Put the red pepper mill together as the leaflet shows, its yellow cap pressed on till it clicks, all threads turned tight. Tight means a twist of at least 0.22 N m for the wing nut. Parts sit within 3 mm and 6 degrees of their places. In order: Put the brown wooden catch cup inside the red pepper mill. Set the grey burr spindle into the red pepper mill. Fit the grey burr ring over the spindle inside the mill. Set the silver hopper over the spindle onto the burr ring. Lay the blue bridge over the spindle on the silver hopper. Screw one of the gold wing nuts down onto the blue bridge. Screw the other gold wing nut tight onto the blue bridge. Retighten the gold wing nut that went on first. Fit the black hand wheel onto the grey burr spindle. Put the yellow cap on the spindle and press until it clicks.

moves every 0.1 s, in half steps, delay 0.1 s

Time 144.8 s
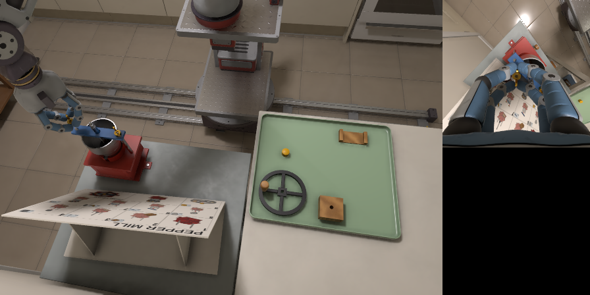C562 R394650348500600501577500564000t518495647i518509647m482507646r482492646e443547419

hold
hold
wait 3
R495512506
R490526510
R488532511
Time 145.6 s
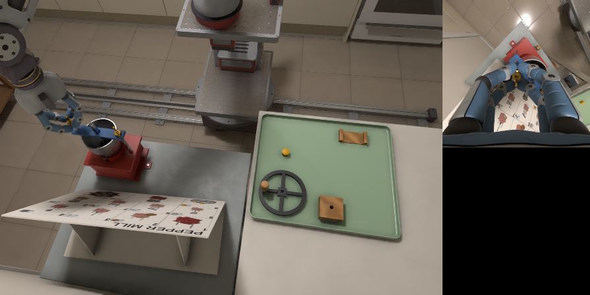C562 R394651348499600500577500564000t518495647i518509647m482507646r482492646e443547419

R491528508
R495520506502500499500
R497514502
R500508500
R500506500
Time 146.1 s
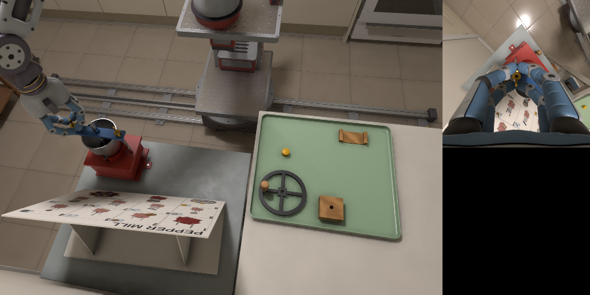C562 R392657350500600501577499564000t518495647i518509647m482507646r482492646e440549418

R500508500
R500508500
R500504500
hold
hold
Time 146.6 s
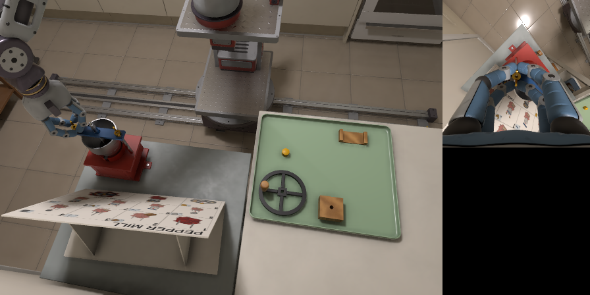C562 R392659350500600501577499564000t518495647i518509647m482507646r482491646e440550417

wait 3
R500500500500546500500t500509496i500486494m500490496r500511496
R500500500500592500500t500513494i500481491m500485493r500516493
R500500500500614500500i500481490m500484492
R500500500500616500500
R500500500500616500500
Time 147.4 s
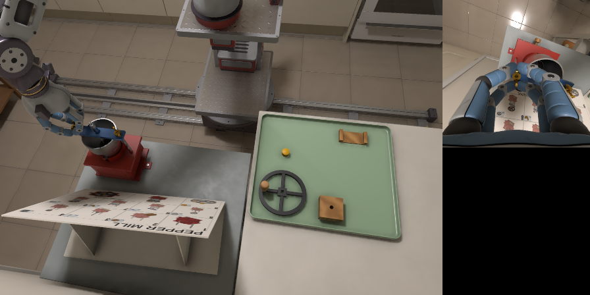C562 R392659350500600501600500496000t519495647i518508647m482507646r482493646e440550417

R500500500500614500500t499513493i501480490m501483491r501516492
R500500500500614500500t499514493i501479489m501482491r501517491
R500500500500614500500
R500500500500616500500i501479489r501517491
R500500500500616500500
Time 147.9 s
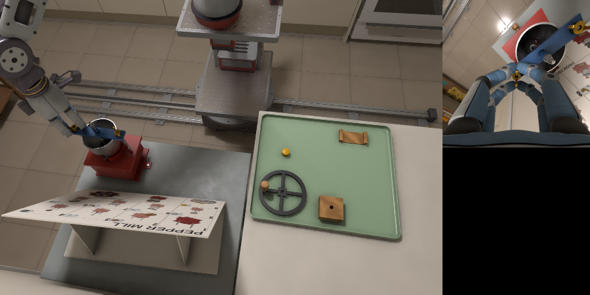C562 R392659351500600501548501412000t519495647i518508646m482506646r482493646e440550417

R500498500500616500500
R500498500500614500500t499515492i501478488m501481490r501518490
R500500500500614500500t499516492i501477488r501519490
R499500498500616500500t499517491i501475486m501478488r501522489
R499498498500616500500i501475486m501478488
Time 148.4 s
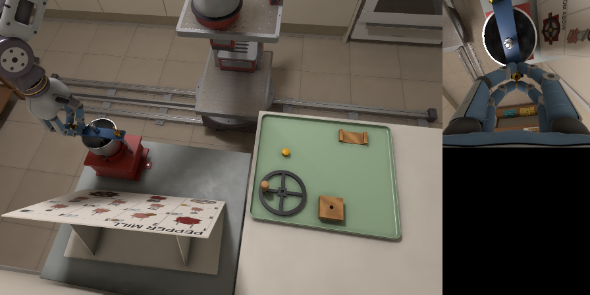C562 R392659350500600501449501414000t518495647i518508646m482506646r482493646e440550417

R500498500500614500500i501475486m501478488r501522488
R500498500500614500500i501475486m501479488r501522488
R500498500500616500500
R498498501502616499500
R498498501502614499500
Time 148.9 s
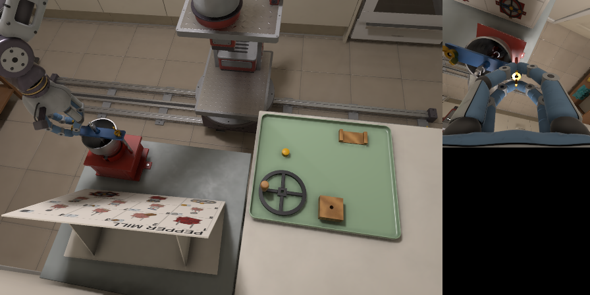C562 R392659350500600500400500490000t518495647i518507646m482506646r482493646e440550417

R498498501500614500500
R500498500501616502500
R500498500501616502500
R500498500502614499500
R500498500500614500500
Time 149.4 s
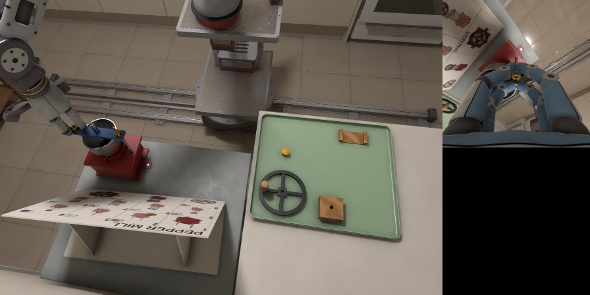C562 R392659350500600501449499586000t518495647i518507646m482506646r482493646e440550417

R500498500500616500500
R501498502500616500500
R501498502502608499500
R500498500502568499500
R500498500500526500500i501476487m501479488r501522488
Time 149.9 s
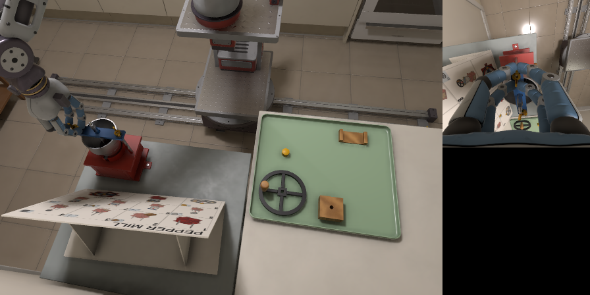C562 R392659350500600501537499593000t518495647i518507646m482506646r482493646e440550417

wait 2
Rt499513493i501481490m501483491r501517491
Rt500505498i500493497m500494497r500506497
R500498500500502500500t500499500i500501500m500501500r500499500
hold
Rt500499500
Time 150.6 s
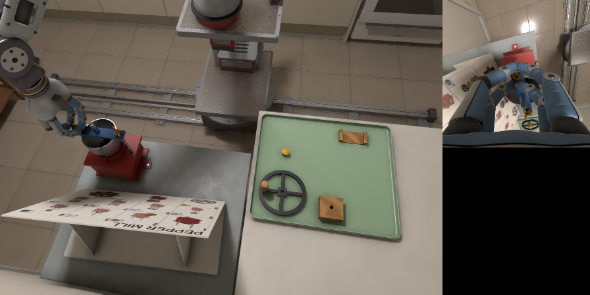C562 R392659350500600501539500592000t519494647i518509647m482508646r482491646e440550417

Ri500500499m500500499r500499500
Rt500498499i500502499m500502499r500497499
Rt500496499i500504499m500504499r500496499
Rr500497500
Rt500497500i500501500m500502500r500499500
Ri500499501m500500501r500501501
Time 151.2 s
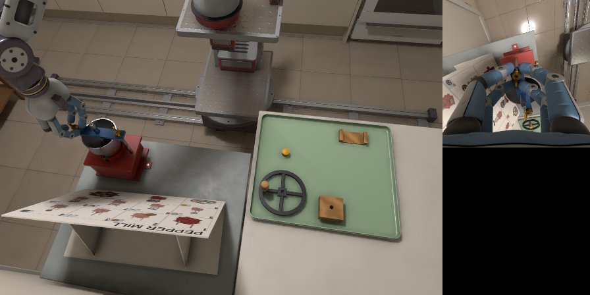C562 R392659350500600501539500592008t519489647i518512647m482512646r482488646e440550417

hold
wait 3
R503480501500484500500
R504462499497464499500t500502500i500498500r500502500
R504466499497430499500t500505500i500494500m500496501r500505500
R500490500500402500500r500505500
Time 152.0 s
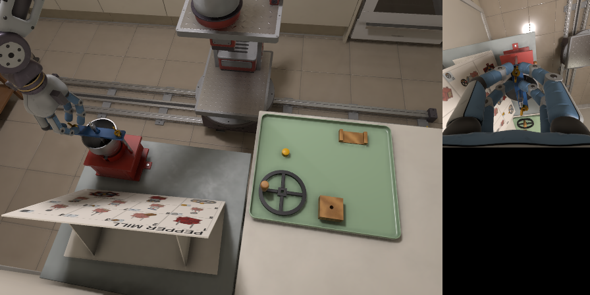C562 R392654350500600499522501597006t519489647i518511647m482511646r482489647e442547419

R500500500501388502500t500505500i500494500m500495500r500505500
R500500500498386501500t500501499i500497499m500498499r500502499
R500500500498384501500t500506497i500491496m500491496r500508496
R498500501498384501500t500507497i500490495m500490496r500509496
R500500500499386503500t500505499i500494497m500494498r500505498
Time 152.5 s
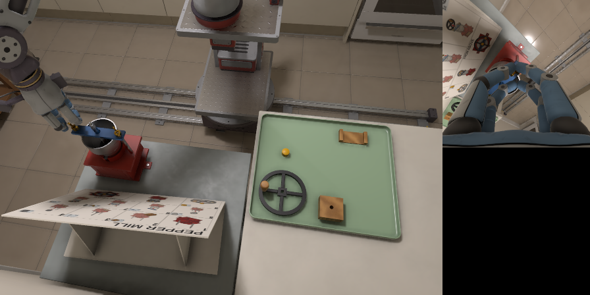C562 R392654350500600500429500571000t519493646i518506647m482507646r482494646e442548419

R500500500501386502500
R500500500500384500500
R500500500500384500500t500503498m500495498
R500500500498384501500
R500500500498384501500i500494498
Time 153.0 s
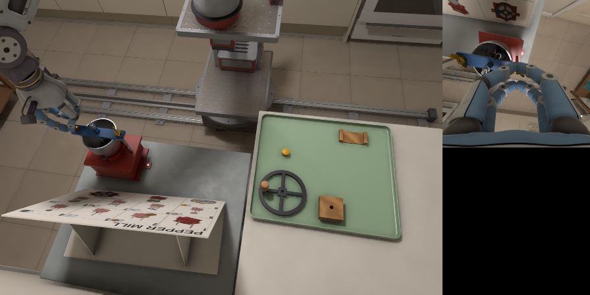C562 R392653350500600500403500475000t519494647i518506647m482506647r482494646e442548419

R500500500498386501500
R500500500501386502500i500495498m500496498
R500500500501384502500
R500500500500384500500
R500500500498386501500t500503498r500504498
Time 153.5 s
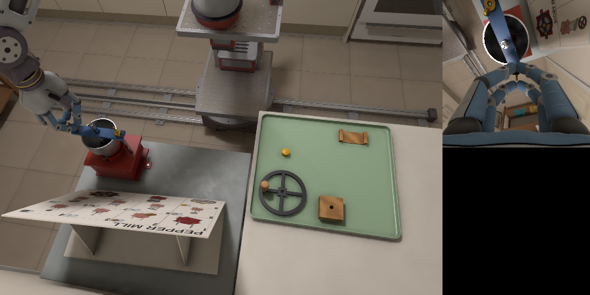C562 R392653350500600500473500404000t519494646i518506647m482507646r482494646e442548419

R500500500498386501500
R500500500500384500500
R500504500501394502500t500503499i500496498
R500518500
R500532500500500500500
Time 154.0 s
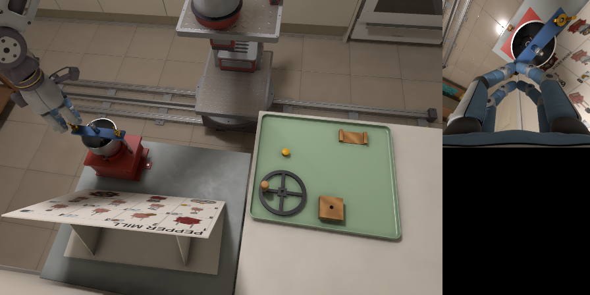C562 R392654350500600500564500423000t519493646i518506647m482507646r482494646e441548419

R499528498499556498500
R500512500500594500500t500502499m500496498
R500500500500612500500
R501500502502614499500m500496498r500503499
R501500502501614497500
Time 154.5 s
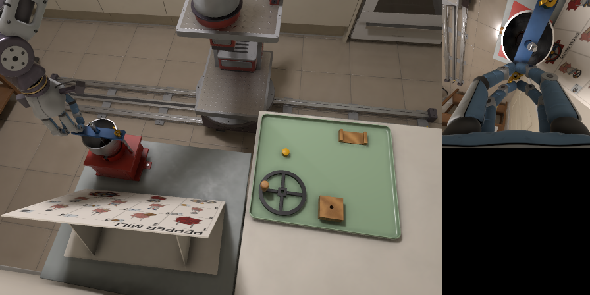C562 R392658350500600500504500400000t519493646i518506647m482507646r482494646e440549418

R500500500499614498500m500496498
R500500500500616500500
R503500501502616499500
R502500499502614499500
R500500500499614498500m500496498
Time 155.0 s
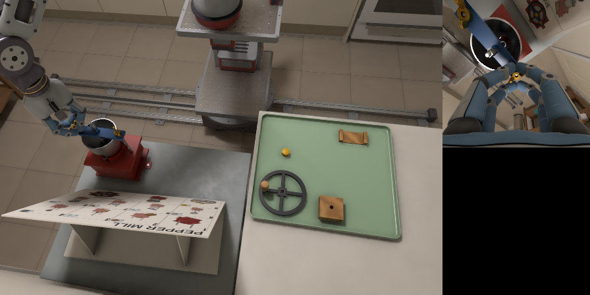C562 R392658350500600500416500446000t519493646i518506647m482507646r482495646e440549418

R500500500500614500500
R500500500500614500500
R502500499500614500500
R500500500499616498500
R500500500501616497500
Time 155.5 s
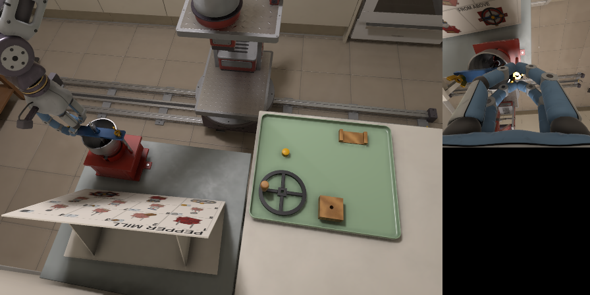C562 R392658350500600500410500544000t519493646i518506646m482508646r482495646e441549418

R500500500502614499500r500502498
R500500500502614499500
R501498502500604500500
R501482502500554500500r500502499
R503468501500494500500i500497498
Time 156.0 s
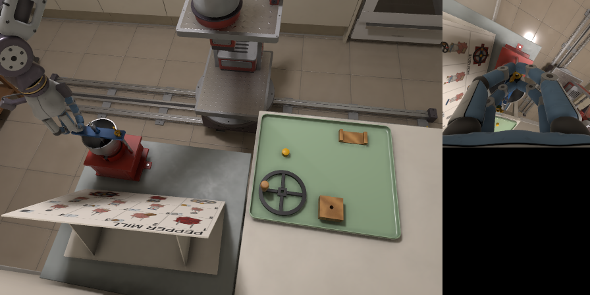C562 R392658350500600500485500599000t519493646i518506646m482507646r482494645e441549418

R500474500500438500500r500503499
R500490500500404500500
R500498500500388500500
R500500500498386501500
R500500500498386501500
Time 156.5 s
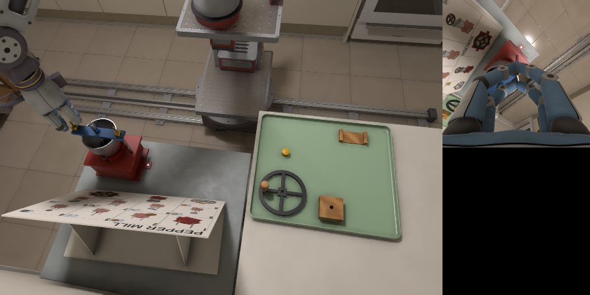C562 R392654350500600500433500574000t519493646i518506646m482507646r482494645e441548419

R500500500499386503500
R500500500499384503500
R500500500500384500500
R500500500500386500500
R500500500500386500500
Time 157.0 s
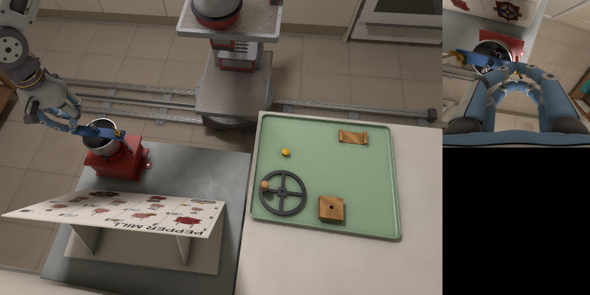C562 R392654350500600500405500470000t519493646i518506646m482507646r482494645e441548419

R500500500498386501500
R499500498498386501500
R500500500499386503500
R500500500501386502500
R500500500500386500500
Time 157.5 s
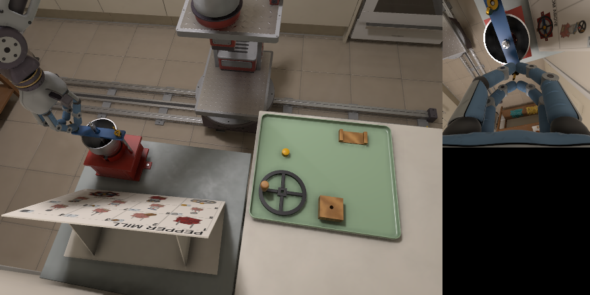C562 R392654350500600500477500403000t519493646i518506646m482507646r482494645e442548419

R500500500500392500500
R500500500498430501500
Rm500496499
hold
Rr500504499
